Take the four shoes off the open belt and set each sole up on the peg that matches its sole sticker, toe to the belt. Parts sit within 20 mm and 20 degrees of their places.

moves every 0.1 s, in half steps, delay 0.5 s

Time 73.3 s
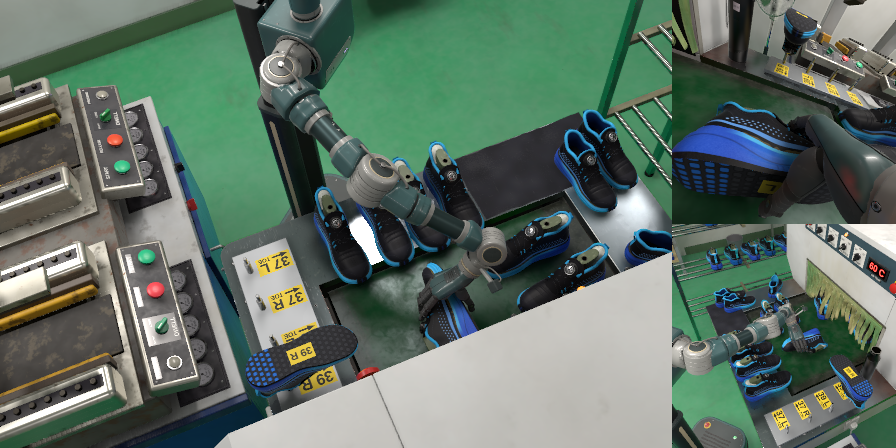C558 R523924439495596472402490484096t515482620i521610622m504598625r487597621l473604603e482844488

Rt500534502l500497502
Rt500535501i500480502l500497502
Rt499535501i500479503m501484499l500498501
hold
Rt499536500i500479502m501484498l500497501
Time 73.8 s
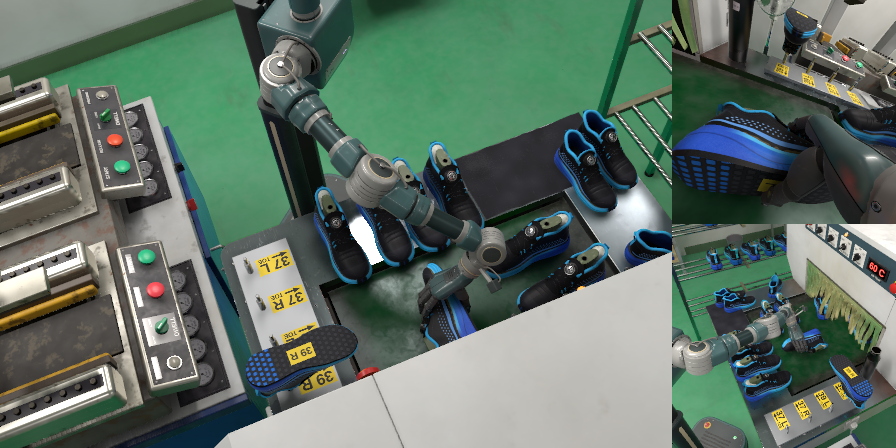C558 R522923439495596472402491484090t516493624i521602625m504594626r488597621l472600605e482844487

hold
Rt498534500l500499500
Rl500496502
hold
hold
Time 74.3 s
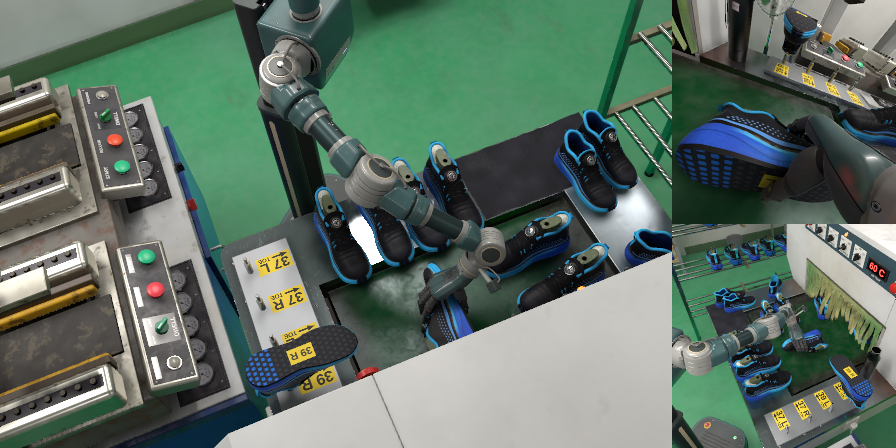C558 R522923439496596472402491484082t516498625i521599626m504592626r488589621l473597606e482844487

Rt497531499i500480502m500484498l500499500
Rl500498501
Ri501481502l500497501
hold
hold
Rt495530499
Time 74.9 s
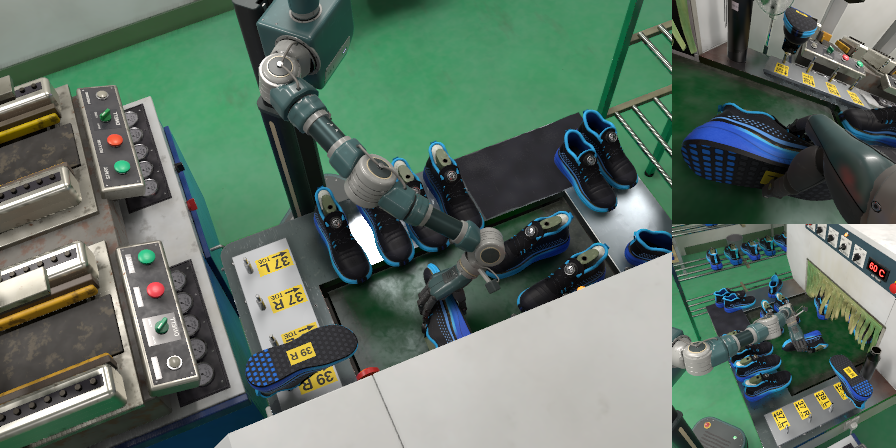C558 R522923439496596472402491484077t517501626i520597626m504590626r488589621l473593608e482844487

hold
R503498506
R503496506
R503490506500498500500
R503482506500498498500
R500474504501498492500t495529499
R498464504501498486500
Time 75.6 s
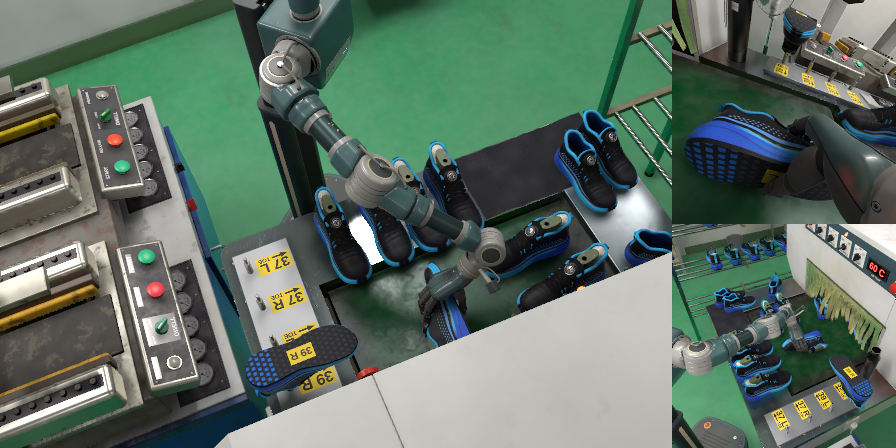C558 R522923439496596472402491484076t516502626i520597626m504590626r488589621l473591608e482844487

R496456504502498480500
R495454506504496476500t502529499
R492454503503496470500t506529500i501485501m500488499l498498501
R490446505505498467500t507529500
R490448505505498465500
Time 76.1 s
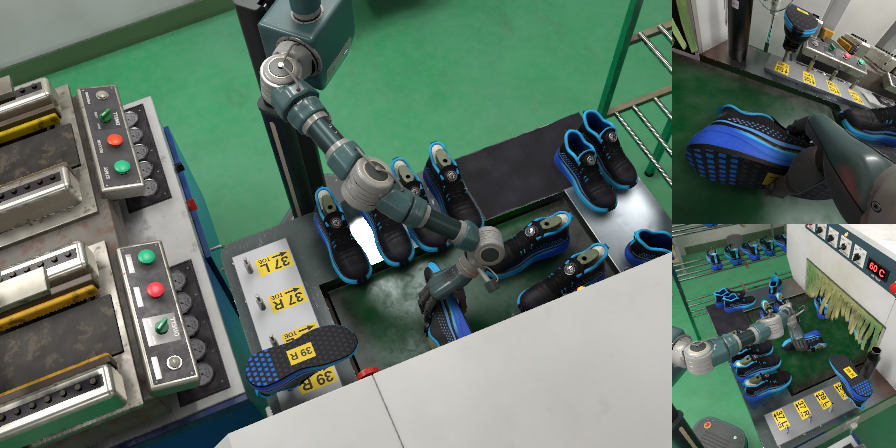C558 R522922439500596473401495484075t512503626i520596626m504589626r488589621l473590609e479841485

R494454505505498463500t506529499i501484501m501487498l498497501
R494456505503500466500e430474478
R492450505501502466500
R492442505499508466500
R490432505497516466500t503526499i501482501m500484498l500501500
